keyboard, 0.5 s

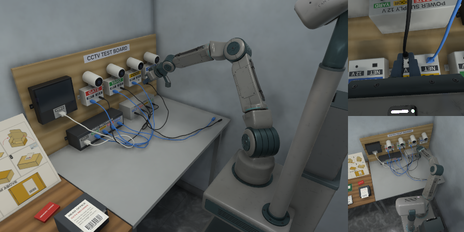R -147 516 1262, -62 64 44, -58 0 -81, 10. Base. Camera 717, 1 51 86, 100 -3 0

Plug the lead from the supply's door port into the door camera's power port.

> a8 w4 q1 x10
